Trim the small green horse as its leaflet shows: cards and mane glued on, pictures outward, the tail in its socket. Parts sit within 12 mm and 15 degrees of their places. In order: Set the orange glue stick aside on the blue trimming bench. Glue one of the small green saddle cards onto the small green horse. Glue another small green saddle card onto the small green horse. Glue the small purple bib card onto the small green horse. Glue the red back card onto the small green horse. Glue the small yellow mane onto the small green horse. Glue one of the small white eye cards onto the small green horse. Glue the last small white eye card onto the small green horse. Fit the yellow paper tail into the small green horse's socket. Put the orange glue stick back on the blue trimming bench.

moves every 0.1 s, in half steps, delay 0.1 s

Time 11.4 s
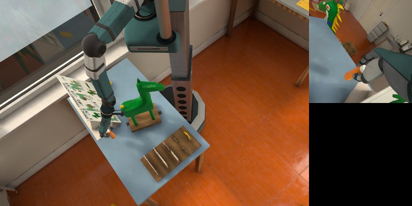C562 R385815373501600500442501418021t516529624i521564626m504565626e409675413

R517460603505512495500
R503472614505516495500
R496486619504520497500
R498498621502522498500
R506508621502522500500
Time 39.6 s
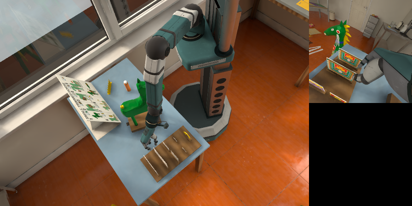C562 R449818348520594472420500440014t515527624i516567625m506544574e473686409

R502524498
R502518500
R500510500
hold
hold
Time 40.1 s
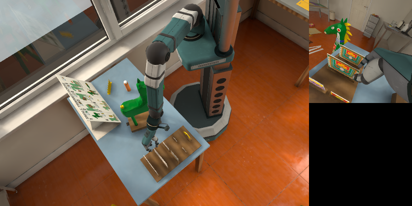C562 R449823348521594472420500440014t515527624i516567625m506544574e473692408

R500500502
Rt500505500i500496500
hold
Rt500505500i500496500
Rt500504500i500496500
Rt500504500i500496500
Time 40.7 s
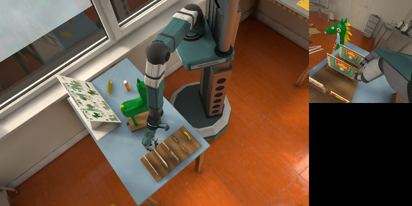C562 R449823348521594472420500440007t515531624i516563625m506544574e473692408

Rt500504500i500496500
Rt500504500i500495500
Rt500504500i500495500
Rt500504500i501495500
Rt500504500i501495500
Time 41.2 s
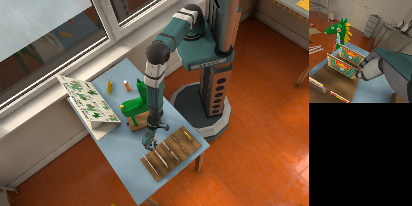C562 R449823348521594472420500440000t515537624i516556626m506544574e473692408

Rt500504500i501495500
Rt500504500
Rt500502499i500496499
Rt501506497i501493497m500500498
Rt501510496i502489496m500500497
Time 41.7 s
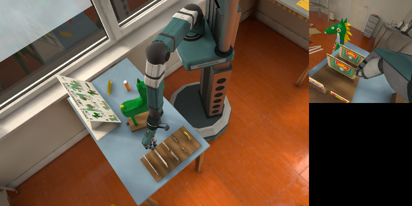C562 R449823348521594472420500440000t515540625i516553626m506544574e473692408

Rm500500497
Rm500500497
Rm500500497
Rm500500497
hold
Rm500500497
R500498500
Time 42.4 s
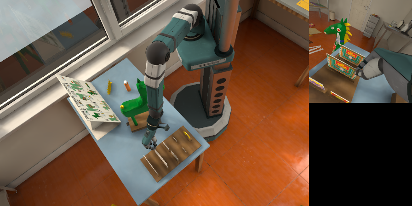C562 R449823348521594472420500440000t516540624i517552626m506544568e473692408

R500484500
R500468500m500500497
R500452500
R493442504500502500500
R462438514504508497500m500501499
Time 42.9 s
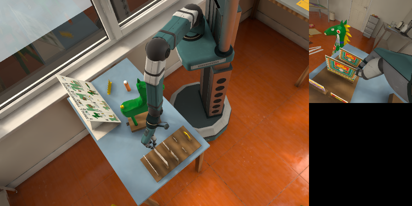C562 R449817348520594472420499440000t515540624i517552626m506544564e473686409

R430438527509516494500
R414438540511520492500
R408438547509524492500
R406442558507524493500
R405448566505526493500
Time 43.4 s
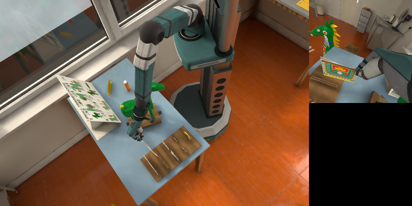C562 R434801355521594474413506451000t515541624i517552626m506545563e468672420

R410458578501528496500
R413466585496528499500
R419474594491530504500
R423482601487532507500
R434494609487532507500
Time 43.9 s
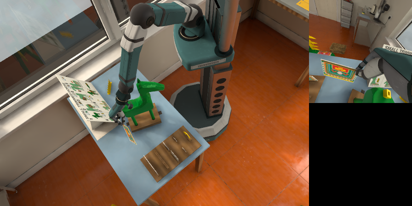C562 R408789377516593467403509478000t515541624i517552626m506545563e461663435

R444502616487532509500
R459510621487530509500
R474518624489530508500
R493526624491528506500t502510497
R507532623493526506500
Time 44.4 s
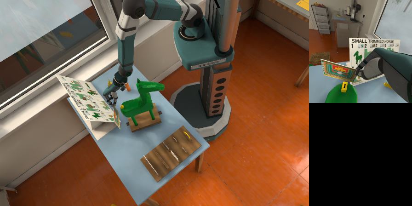C562 R394789407498588453400501506000t515541624i517552626m506545563e452662448

R522538620497524505500
R538542615501520504500
R550544606503516504500
R564546595506512501500
R576546584510506500500
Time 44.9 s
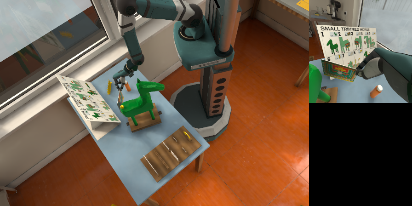C562 R402800438484587453404497527000t515541624i517552626m506545563e443668459

R585546577512502500500
R592544569514500499500
R592542561516498499500
R583538548514496499500
R571536537512496498500
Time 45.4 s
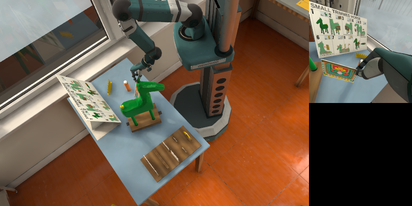C562 R426812458484592464404494528000t515541624i517552626m506545563e433683467

R548538525508498498500
R529536514504500499500
R514522507502500500500
hold
hold
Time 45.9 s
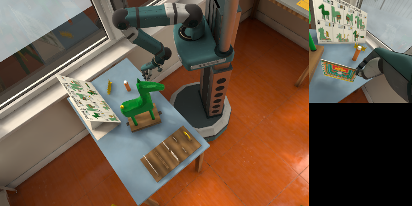C562 R438821464485594470404493527000t515541624i517552626m506545563e429698471

Rt503509497i501490496
R500502500
R502512500498502498500
R506522499494506499500
R504516499
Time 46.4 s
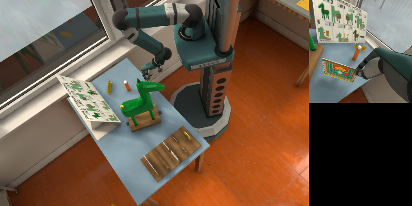C562 R438821464485594470404493527000t516541624i517552626m506545563e428699471

R500506500500500502500
R490500500508490500500
R482498500518482498500
R471498498526472499500
R464498495531466500500
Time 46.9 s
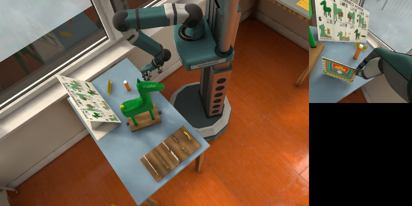C562 R436824464487595473403492522000t516541624i517552626m506545563e428700470

R459498490533460503500
R456498486536456505500
R458498482538452509500
R459498480537452513500
R461500477534454516500
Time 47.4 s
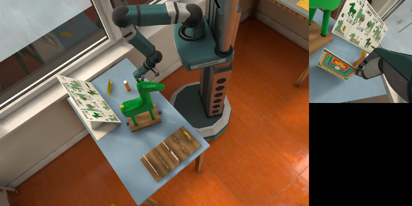C562 R425824463488599501403488480000t516541624i517552626m506545563e431691467

R466500472532456518500
R470502471533456522500
R473502469532456528500
R478504470531458530500
R481504469529462533500
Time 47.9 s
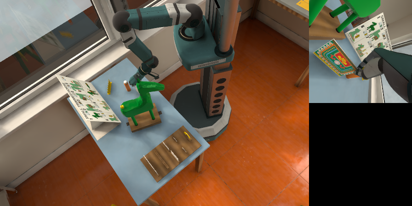C562 R415824456464590523423485437000t517541624i517552626m506545563e432693459

R488504472528466535500
R491504475524472536500
R494504481519478531500
R497504486515484523500
R500502492507492513500t500509496
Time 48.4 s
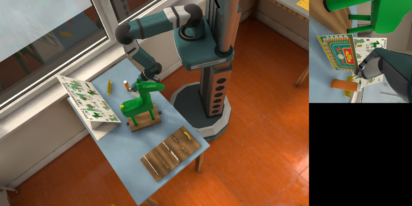C562 R410824450432568528450484415000t517541624i517552626m506545563e432706452

R500498498
R500482500
R500466502500500500500
R500474500
hold
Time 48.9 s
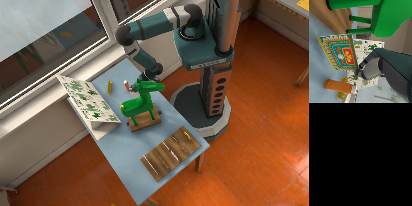C562 R410820449427563527454484412000t517540624i517552625m506545563e432705451

hold
hold
R510472500500502488500
R524446499496504472500
R545454499495508456500
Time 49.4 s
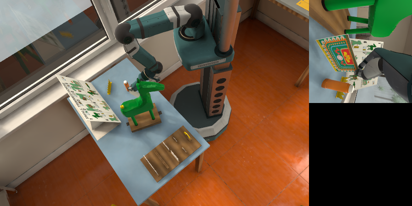C562 R411817448429565527453486413000t517540624i517552625m506545563e433699451

R561474500497512444500
R568480503499516437500
R570478502501520434500
R572474502505522436500
R572472502510522437500
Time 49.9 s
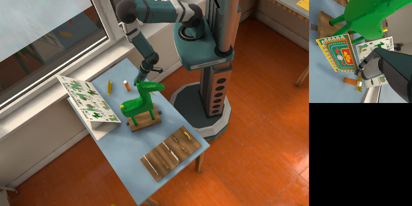C562 R428809449473591532441511420000t517540624i517552625m506545563e444669453

R570472502512524440500
R564472501514522448500
R541480500510514467500
hold
hold
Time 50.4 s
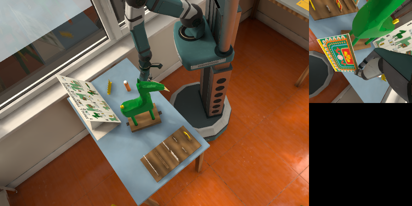C562 R447802450523589540441545433000t517540624i517552625m506545563e456654454

Rt499509497
hold
R500494500
R500482500e502482502
R500468500e500470500
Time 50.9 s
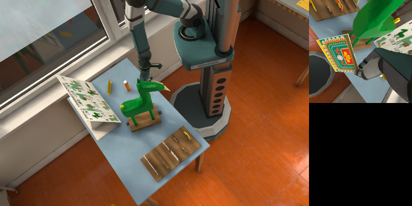C562 R447802450524588540441546434000t516540624i517552625m506545563e457654454

R500460500e500460500
R500452500e507452503
R500450500e507452503
R500456500e502456500
R500460500e498460498
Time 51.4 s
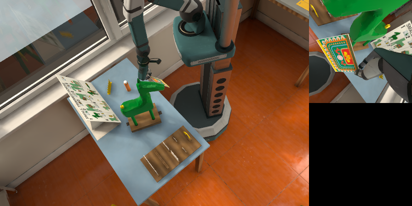C562 R447790450524588540441546434000t516540624i517552625m506545563e458643455

R500458500e500458500
R500456500e502456502
R500460500e500460500
R500462500e498462498
R500460500e500460500
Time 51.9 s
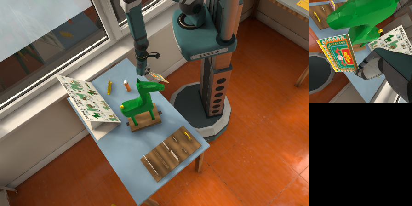C562 R447779450524588540441546434000t516540624i517552625m506545563e458631455

R500460500e500460500
R500460500e498462500
R500460500e500460500
R500462500e500462500
R500466500e496466499
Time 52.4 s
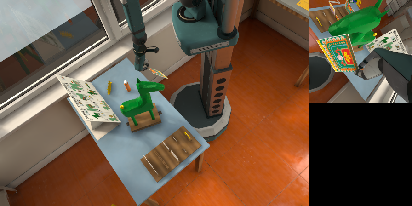C562 R447768450524588540441546434000t516540624i517552625m506545563e458620455

R500476500e489474494
R500488500e491488496
hold
hold
hold
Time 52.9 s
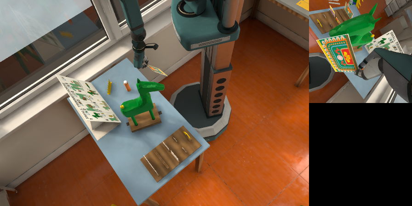C562 R447762450524588540441546434000t516540624i517552625m506545563e456615454

hold
hold
B500500495
B500500484
R500500502 B500500470
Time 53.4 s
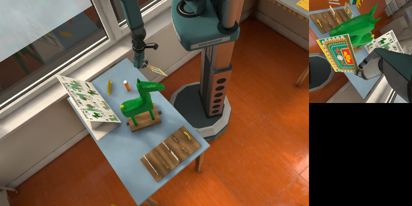C562 R447762450524588540441546434000t516540624i517552625m506545563e457615454

B500500458
B500500447
B500500438
R500498502 B500500431
B500500427
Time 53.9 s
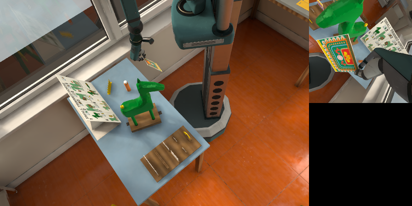C562 R443762462530588536432546443000t516540624i517552625m506545563e453615467

B500500425
R500500500 B500500427
B500500430
B500500435
B500500442
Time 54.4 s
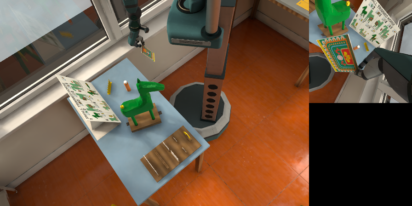C562 R440762488539588526418546466000t516540624i517552625m506545563e451615488

B500500452
B500500464
B500500478
R500500498 B501500491
B506500498
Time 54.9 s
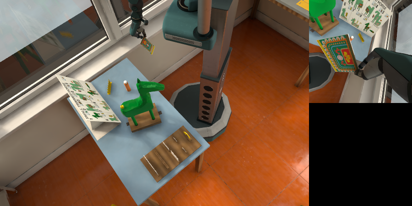C562 R442762502543588519414546480000t516540624i517552625m506545563e453615500

B518500500
B531500501
R493502504500500498500 B543500501
B552500500
B558500500
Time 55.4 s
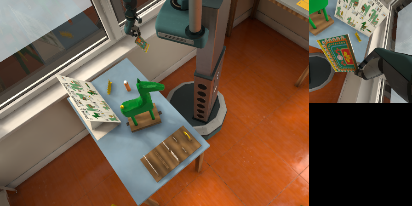C562 R434762506543588519413546480000t516540624i517552625m506545563e442615505

B560500500
B560500500
B556500500
B548500500
B538500500
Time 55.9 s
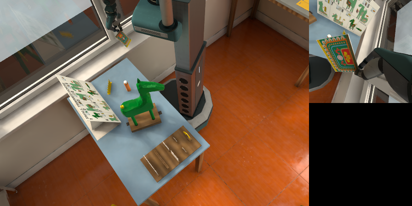C562 R405762520543588519414547480000t516540624i517552625m506545563e413615519

B525500500
B512500500
B502500504
B499500514
B499500526
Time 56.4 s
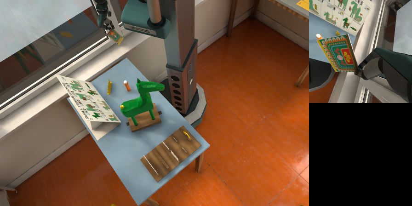C562 R391762526544588519414547480000t516540624i517552625m506545563e402615524

B500500537
B500500547
B500500555
R502498498 B500500563
R502500498 B500500569
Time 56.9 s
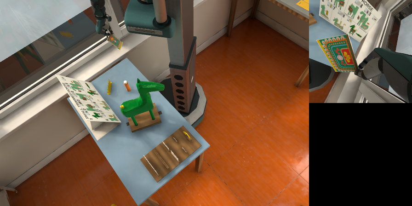C562 R390762513540588525418547467000t516540624i517552625m506545563e400615513

Rt498509497i501489496 B500500574
B500500577
B500500578
B500500577
B500500574
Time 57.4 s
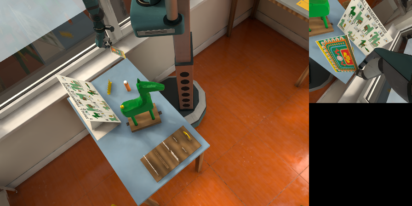C562 R391762491533588534429547448000t515540624i517551625m506545563e402615491

B500500570
B500500564
B500500557
B500500548
B500500538
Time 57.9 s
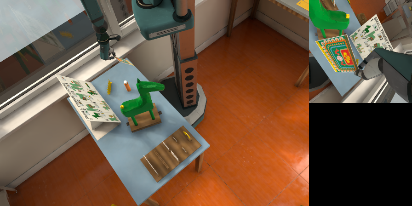C562 R399762467521588542446547430000t515540624i517551625m506545563e408615473

B500500527
B500500516
R498500502
hold
hold
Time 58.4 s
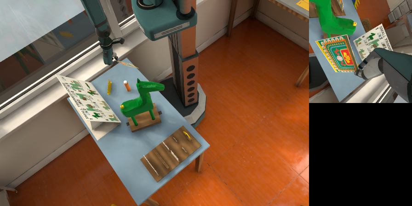C562 R403762461517588544453547425000t515540624i517551625m506545563e412615467

hold
hold
R497510505503506495500
R494524511506512491500
R491536516509518484500
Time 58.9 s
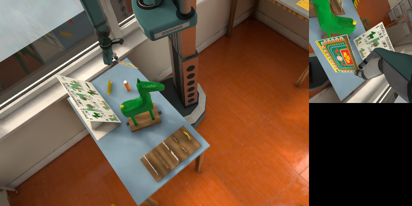C562 R402764462521587545452549427000t515540624i517551625m506545563e411615467

R489546518510522480500
R487560525515530474500
R486574531518538470500
R482582534521542465500
R483586536523542463500
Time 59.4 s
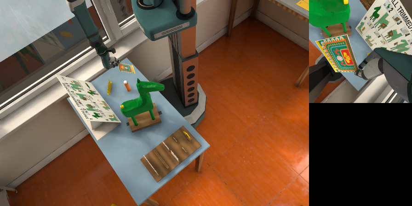C562 R400780469553572545449570450000t515540624i517551625m506545563e397632467

R484586534525542462500
R484586532527542462500
R484584530527540462500
R484580530527538462500
R487574525524532469500
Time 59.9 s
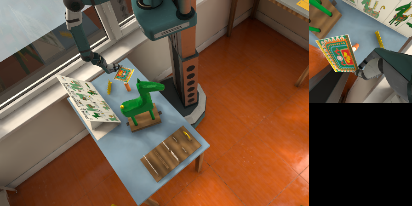C562 R397802478589534529468594488000t515540624i517551625m506545563e381667475

R492568520518524476500
R498558513511514485500
R501548506505506493500
R500528500502502498500
R500510500
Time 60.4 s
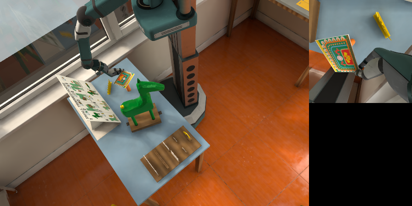C562 R396817482598514517485599504000t515540624i517551625m506545563e382697483

hold
hold
R508512498500500502500
R514524497500498502500
R510526498
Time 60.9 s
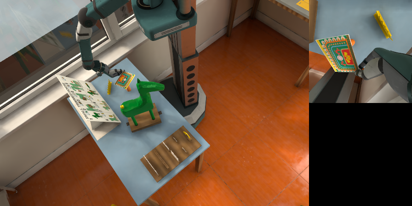C562 R397819482597515517484599505000t515540624i517551625m506545563e383700483

R502522500
R500514502
R500502500
R494488493500498502500t501510497i502490496
R491482486500496502500
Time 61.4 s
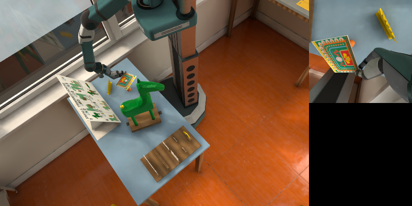C562 R398823481597515518484599504000t515540624i517551625m506545563e385704483

R491498484500494500500
R491514486
R494514491
R497504496500498500500
R496490493
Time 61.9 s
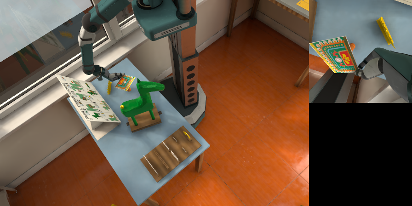C562 R396823478596516521483598504000t515540624i517551625m506545563e386706480

R493482485500496500500
R492496483500494500500
R493514485500494500500
R494514491
R496502499500500500500
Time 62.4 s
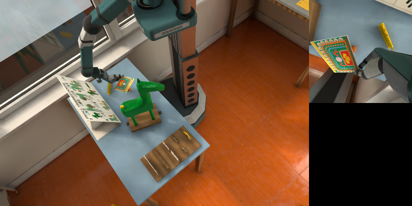C562 R394823474596516525483599503000t516540624i517551625m506545563e387707477

R493490506500502500500
R489482508500504500500
R487496509500504500500
R489514506500504500500
R495514505
